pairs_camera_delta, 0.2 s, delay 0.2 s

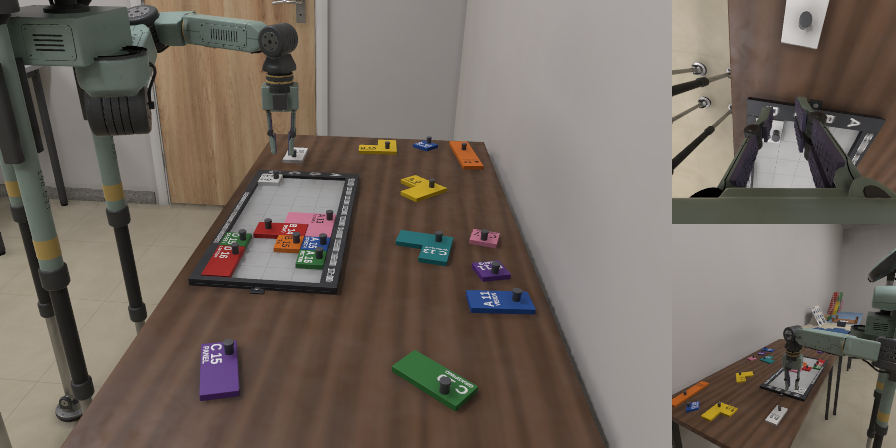R -129 -189 1375, -1 90 44, 100 -2 5, 28. Base. Camera 517, 1 -90 -44

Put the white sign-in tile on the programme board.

position x=+16 y=-30 z=+81 rotation rx=+0.2 ry=+0.0 rz=+0.0 | base forward=+0 left=+0 turn_left=+0.0
